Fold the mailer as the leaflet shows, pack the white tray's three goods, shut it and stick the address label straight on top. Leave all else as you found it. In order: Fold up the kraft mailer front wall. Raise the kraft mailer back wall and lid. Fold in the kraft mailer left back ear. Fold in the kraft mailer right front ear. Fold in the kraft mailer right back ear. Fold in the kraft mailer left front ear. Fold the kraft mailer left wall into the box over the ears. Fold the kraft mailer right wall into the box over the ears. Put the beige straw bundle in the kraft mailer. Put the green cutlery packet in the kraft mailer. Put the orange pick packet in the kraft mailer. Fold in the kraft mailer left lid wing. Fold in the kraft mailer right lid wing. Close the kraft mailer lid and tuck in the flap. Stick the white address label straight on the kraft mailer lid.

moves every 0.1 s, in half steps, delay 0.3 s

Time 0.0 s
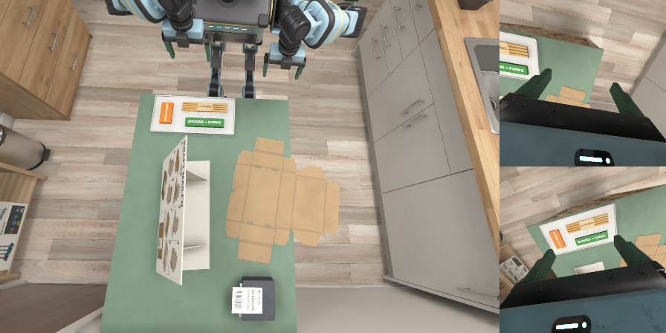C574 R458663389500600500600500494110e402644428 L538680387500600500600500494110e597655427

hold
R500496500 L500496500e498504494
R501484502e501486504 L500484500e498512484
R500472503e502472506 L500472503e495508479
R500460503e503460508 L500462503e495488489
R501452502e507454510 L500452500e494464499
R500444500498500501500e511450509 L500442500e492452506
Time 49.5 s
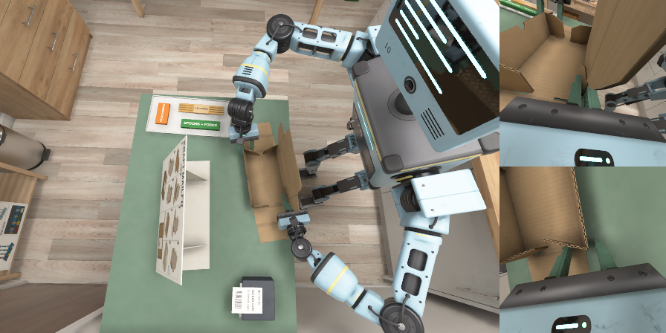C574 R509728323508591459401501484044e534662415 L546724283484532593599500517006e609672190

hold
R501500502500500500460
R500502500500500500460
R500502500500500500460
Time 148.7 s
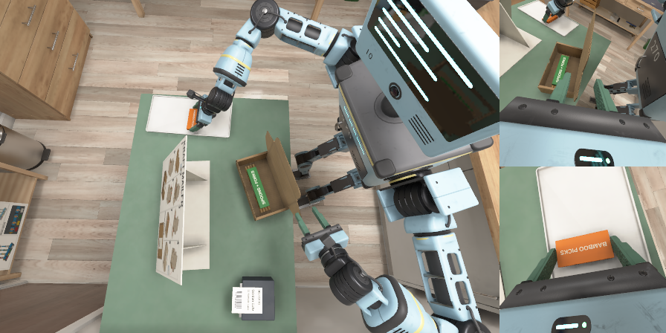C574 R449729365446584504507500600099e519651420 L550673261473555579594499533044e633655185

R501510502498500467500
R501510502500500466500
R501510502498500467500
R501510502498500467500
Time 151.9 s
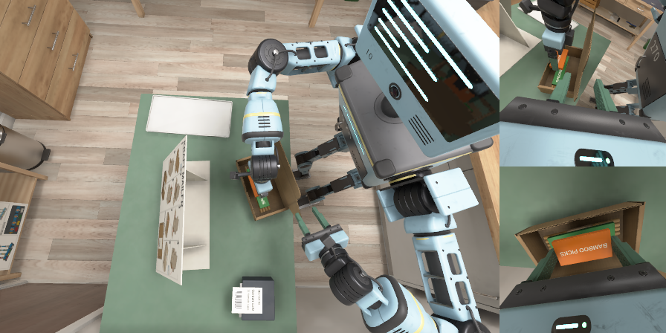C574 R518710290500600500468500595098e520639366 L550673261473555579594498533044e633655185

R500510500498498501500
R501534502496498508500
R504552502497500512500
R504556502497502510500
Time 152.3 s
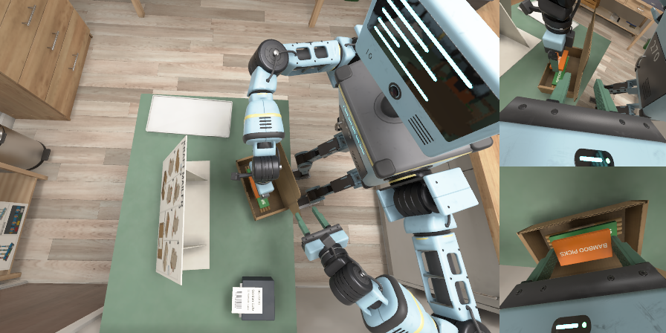C574 R518711290499600500468500595098e519640366 L550673261473555579594499533044e633655185

R504546502499500506512
R503524500500500503500
hold
hold
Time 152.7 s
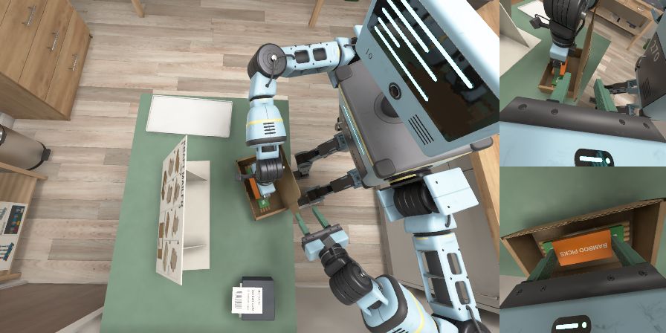C574 R519722291492600498468500595102e519643365 L550673261473555579594498533044e633655185

R498486501
R494462499502500496500
R491440501503500490500e504474505
R487426507503500488500e504466512
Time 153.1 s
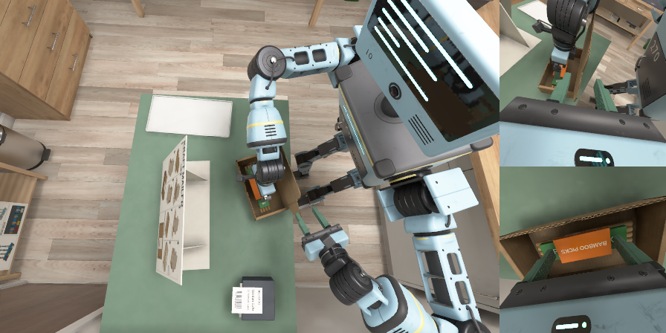C574 R519722290492600497468500595110e519643365 L550673261473555579594499533044e633655185

R481428518500496493497
R475444530488488501500
R470462544480480507497
R465478557477476512500
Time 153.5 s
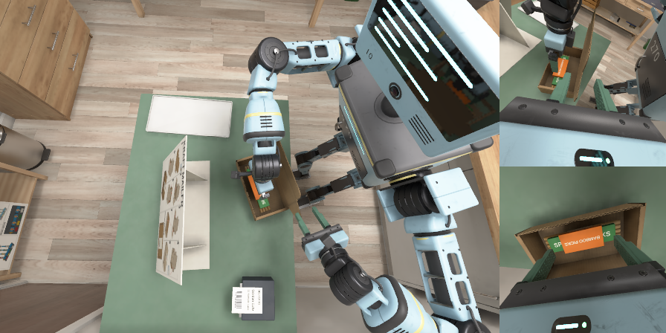C574 R515705293498600497466502594107e519637369 L550673261473555579594499533044e633655185

R465488565475476513497
R466492566475478513500
R466492566475476513497
R468492565477476512500
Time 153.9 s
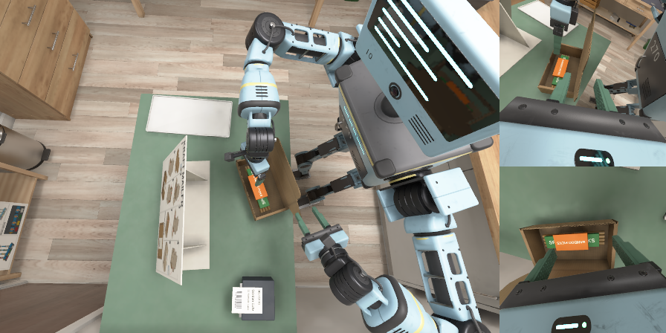C574 R509701304492598481451513586102e517635391 L550673261473555579594498533044e633655185

R474494563477476512497
R484494561475476513500
R494494556475476513497e536526598
R501496553477478512500
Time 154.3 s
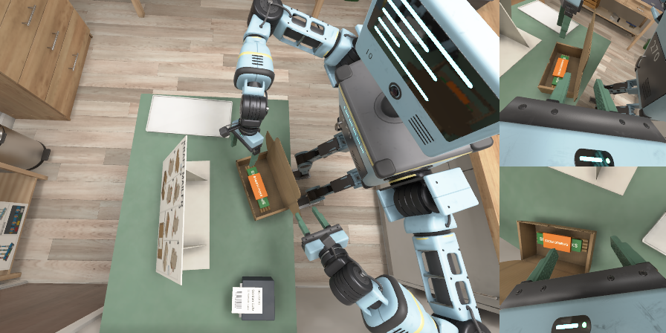C574 R502699318489591461435523572096e519641416 L550673261473555579594499533044e633655185

R507496551477478512497
R509496550475476513500
R512496551474476511497
R513496552475476510500
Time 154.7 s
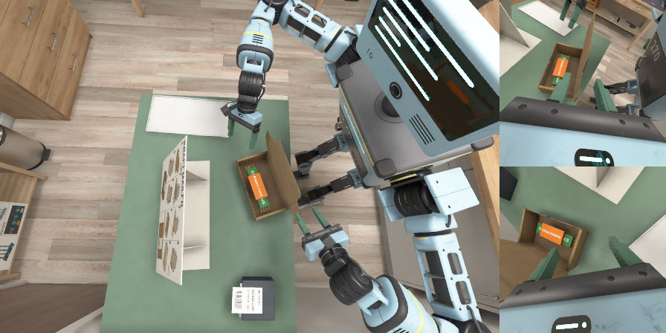C574 R502698330489581442421528555090e528648436 L550673261473555579594499533044e633654185

R515498548477476512497
R522498541475476513500
R531500532475474513497
R538502525475474513500
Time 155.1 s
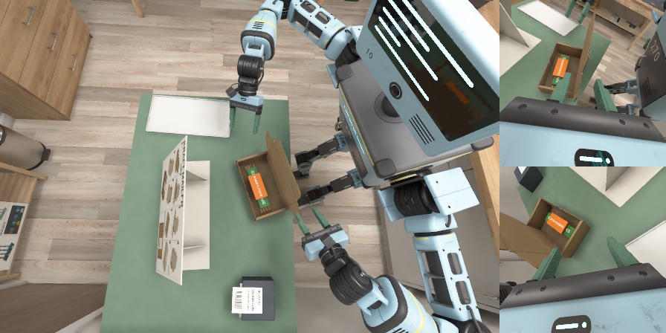C574 R505697341494567426410529534084e541656452 L550673261473555579594499533044e633654185

R544502517475476513497 L499500508500502500500
R551502510475476513500 L495498528500502503500
R553502509475476513497 L491498549499502506500
R554504510475474513500 L484500563
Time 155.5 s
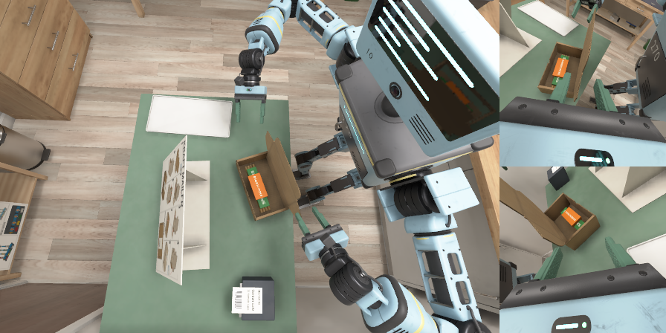C574 R514697347504549413403524509078e551661460 L550673263474555580595499532044e633654185

R555504505475474513497 L481500573e438482503
R553502494475476513500 L478498575e431476507
R550500481475476513497 L479498567
R548500463478478514500 L483500552
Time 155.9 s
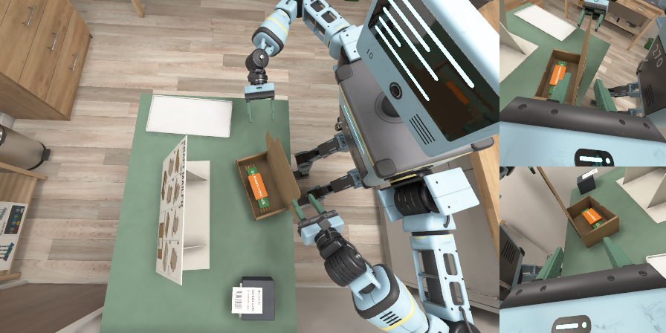C574 R525698349515535407402515489072e557664464 L547673275473554579595501531044e622652185

R541500451483482510497 L489500533500500500460
R531500448486486508500e460520472 L495500514500500500460
R517498458491490504497e466514477 L498500501501500502460
R506498481 L502500499501500502470
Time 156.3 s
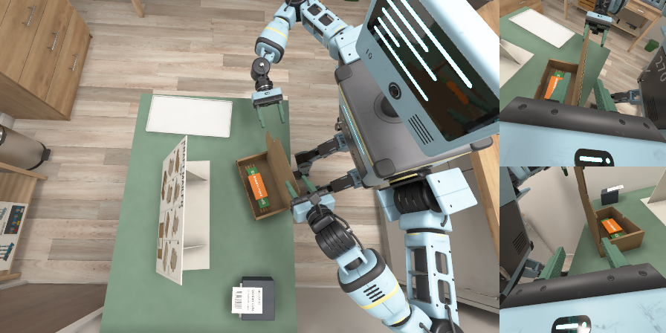C574 R535698342528521406404503472066e554669461 L543672287473555579595501531044e610648188

R502500496500500500497
hold
R500500500500500500497
hold
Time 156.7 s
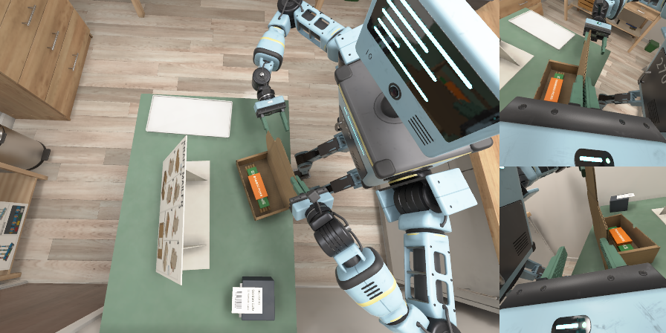C574 R537697336531518407405500468060e549671458 L543673287473554580595501531002e610649188

R500500500500500500497
hold
R498500501500500500497
hold
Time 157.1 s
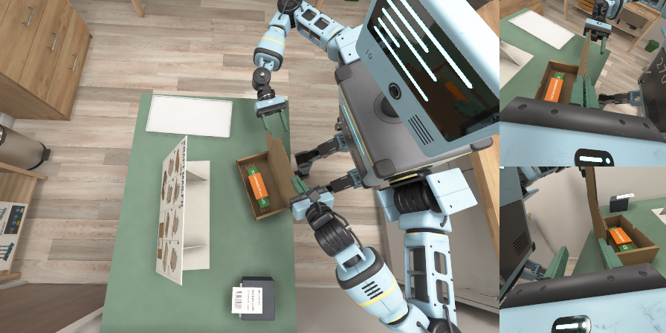C574 R537697336531518407405500468054e549671458 L543673287473554580595501531002e610649188

R500500500500500500497
hold
R500500500500500500497
hold
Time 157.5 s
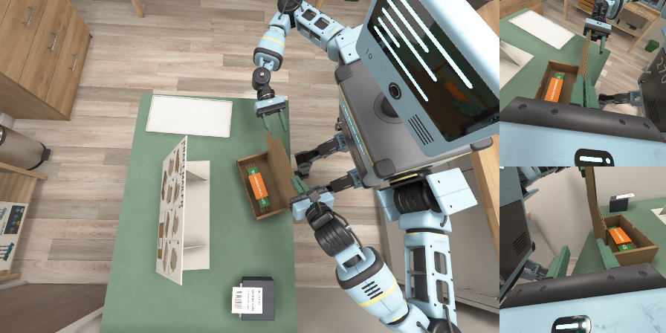C574 R537697337531518407405500468048e549671458 L543673287473554580595501532002e610649188

R498500497500500500509
R482502476
R468502452
R468500439
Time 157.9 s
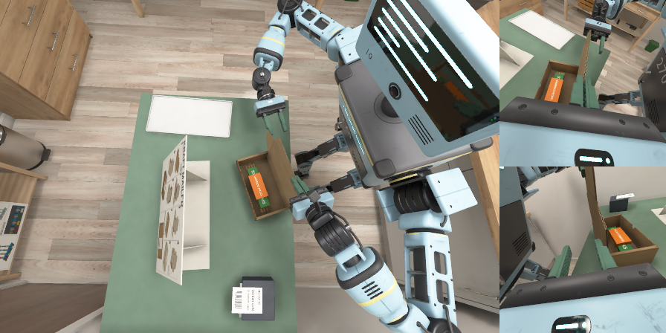C574 R537697336531518407405500468046e549671457 L543673287473554580595502532002e610649188

R484500433
R502500427
R513500429
R512500455
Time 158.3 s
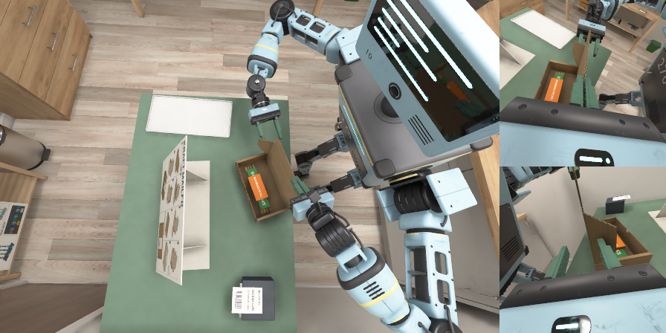C574 R531697325531518407405500469054e539675448 L543672287472555579595502532002e611648187

R506500484 L498500504502502499500
Re498496497 L498500504
R503500500498498501460 L500500503
R502500499498498501460
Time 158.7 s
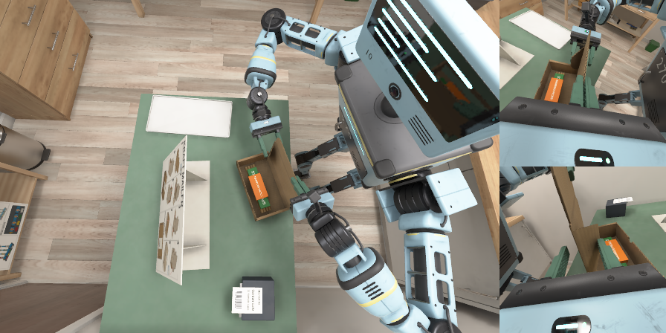C574 R533698315531518407405500468054e533676441 L543672287473554580595501532002e610649188

R502502499500500500460
R500500500500500500467
hold
hold
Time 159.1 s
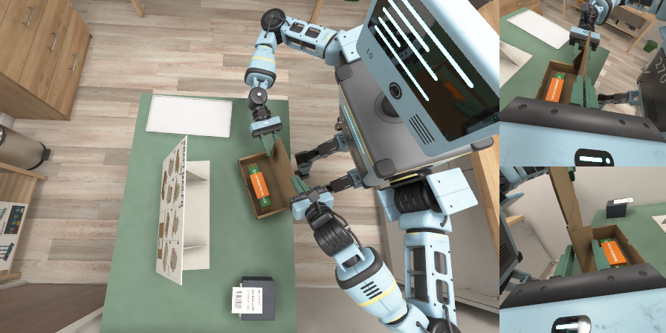C574 R533698315531517407405500468019e533676441 L543673287474554580595500531002e610648188

hold
R503500500500498500500
hold
hold
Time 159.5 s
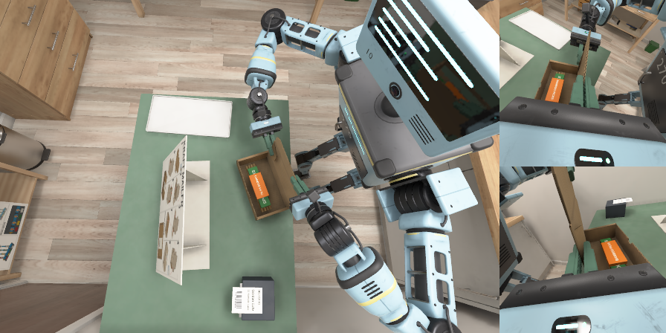C574 R533698315531517406405500469007e533676441 L543672287473554580595501532002e610648188

hold
hold
R501500502500498500528
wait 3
R498500501
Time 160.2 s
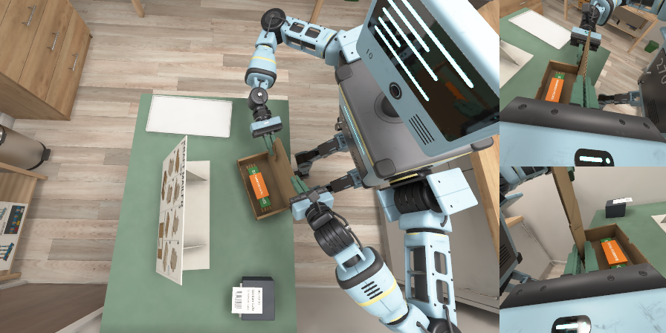C574 R533698315531517406405500469024e533676441 L543672287473554580595501531002e610648188

R494500519
R488498538
R483490552
R484482553503500500510
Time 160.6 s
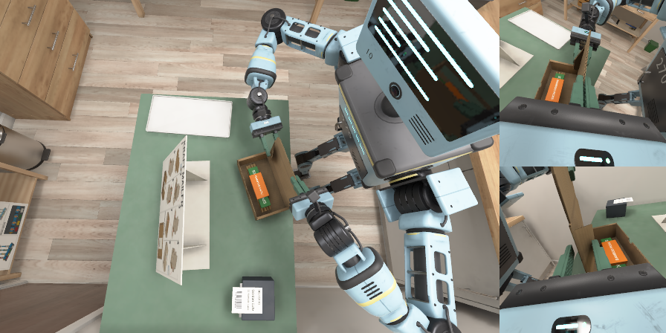C574 R533698316531517407405500468035e534676442 L543672287473554580595501531002e610648188

R486470542514500505500
R491458526524500510500e502430516
R497444510530500511500e492416506
R502432499533500511500
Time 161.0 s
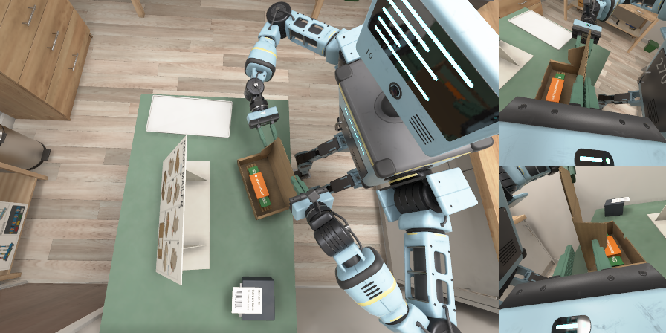C574 R529695326531519407405500468044e540671450 L542672287473554580595501531002e610648188

R505434486533500511500
R510444476530500511500
R513458463520500508500
R518470450510500503500
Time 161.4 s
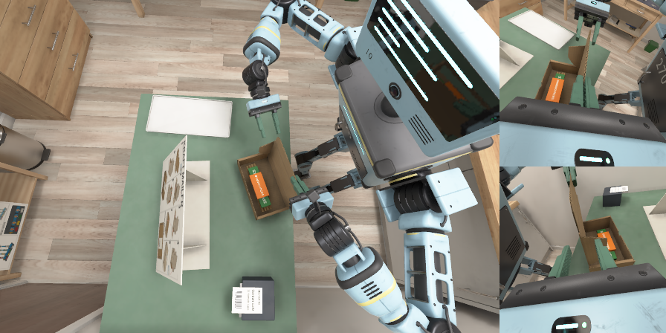C574 R529682328528543414405499468045e537653448 L543672287473554580595501531002e610649188

R522484435
R522494428e463468435
R520498439e473468445
R516498457
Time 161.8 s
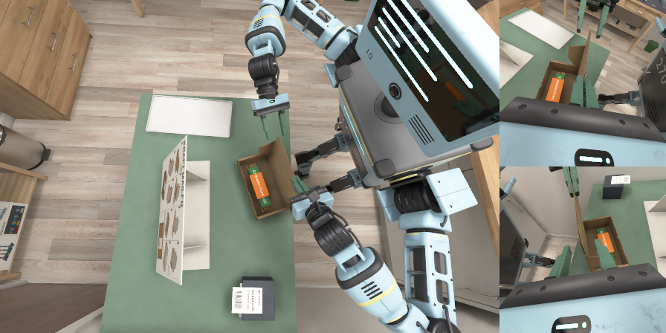C574 R533674317526555421405499468045e529643437 L543672287473554580595501532002e610649188

R509500479
R503500493
hold
R498500501500500500460
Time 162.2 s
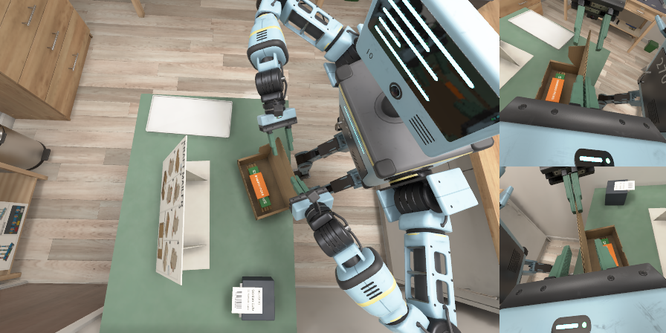C574 R537674307526555421405499468045e525638428 L543673287473554580595501531002e610648188

R500500500500500500460
R500500500500500500462
hold
hold
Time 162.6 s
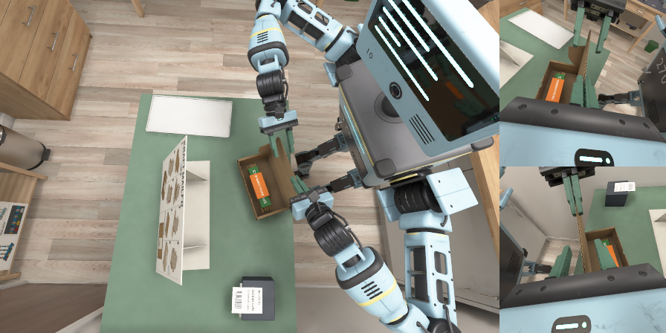C574 R537674307526555421405499468031e525638428 L543672287473554580595501532002e610648188

hold
hold
hold
L500500500500500500522
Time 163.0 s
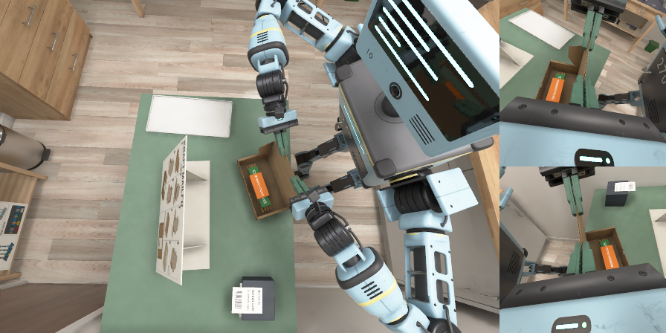C574 R537674307527555421405499468002e525638428 L542672287473554580595501532002e610648188

hold
hold
hold
L508500477499500498516
L522500438
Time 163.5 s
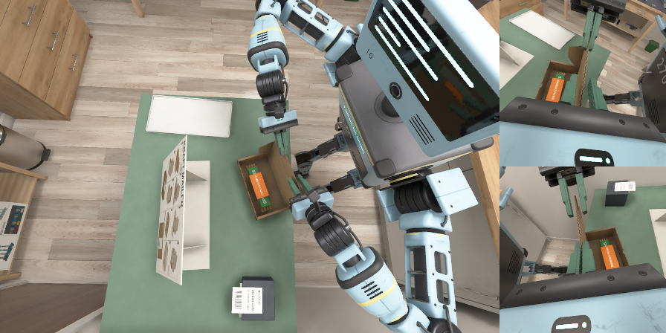C574 R537674307526555421405499468002e525638428 L542672287473554580595501532024e610648188

L532500415502500499500
L533500419
L532502438511500502500
L531500458523500505500
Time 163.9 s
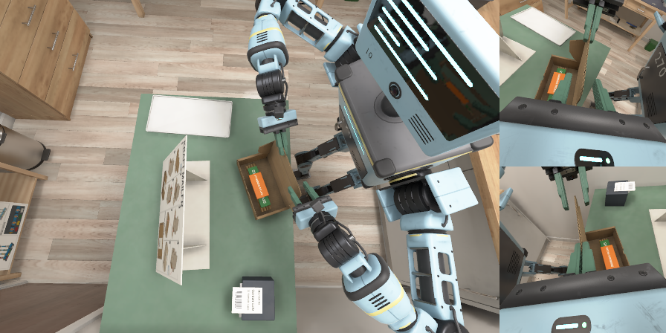C574 R537674307526555421405499468002e525638428 L547672276473554580595500532040e622652185

L531498475531500509500
L531498485533500511500
L529508492533500511500
L524522495530500511500
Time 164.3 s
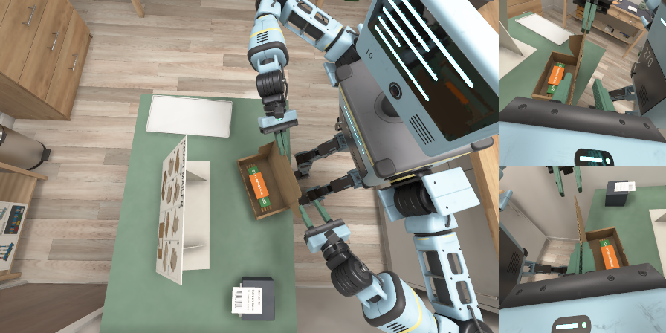C574 R537674307526555421405499468002e525638428 L554672266471540587595499532040e640657186

L520544498523500508500
L516566498
L513584501
L511596502
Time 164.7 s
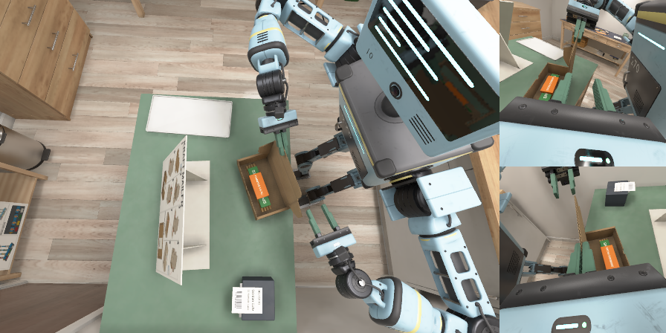C574 R537674307526555421405499468002e525638428 L560679264469517594595500532040e649658187

L492578506497500500514
L458538510
L441508520
L442500532500500500500e425504492
